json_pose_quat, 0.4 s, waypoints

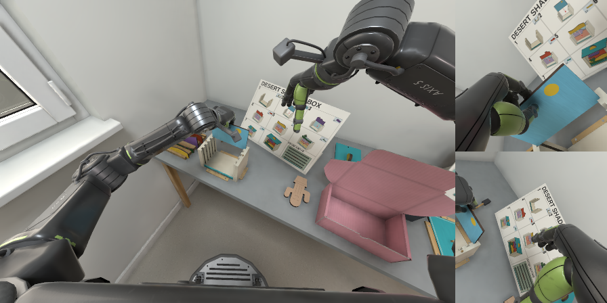R 457 -162 355, 0 0 -100, 100 0 0, 96, tips 15 -12 123, 21 106 124, 4 106 125, -13 107 122, -28 104 102. L 566 21 205, 34 2 -94, -82 50 -28, 0, tips 23 -58 118, 22 -74 126, 6 -44 74, -10 -40 67, -21 -39 60. Base. Head 2 48. Camera 102 1 597, 66 2 -75, 3 -100 0
{"right": {"position": [0.457, -0.162, 0.355], "rotation": [0.001, -0.707, -0.707, 0.000], "gripper": 0.096, "thumb": [0.015, -0.012, 0.123], "index": [0.021, 0.106, 0.124], "middle": [0.004, 0.106, 0.125], "ring": [-0.013, 0.107, 0.122], "little": [-0.028, 0.104, 0.102]}, "left": {"position": [0.566, 0.021, 0.205], "rotation": [0.155, -0.493, 0.853, -0.077], "gripper": 0.000, "thumb": [0.023, -0.058, 0.118], "index": [0.022, -0.074, 0.126], "middle": [0.006, -0.044, 0.074], "ring": [-0.010, -0.040, 0.067], "little": [-0.021, -0.039, 0.060]}, "base": [0.000, 0.000, 0.000], "head": [0.026, 0.842]}

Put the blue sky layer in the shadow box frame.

{"left": {"position": [0.567, 0.024, 0.197], "rotation": [0.145, -0.494, 0.853, -0.082], "thumb": [0.023, -0.061, 0.116], "index": [0.021, -0.070, 0.126], "middle": [0.006, -0.043, 0.075], "ring": [-0.010, -0.040, 0.066], "little": [-0.021, -0.039, 0.061]}}
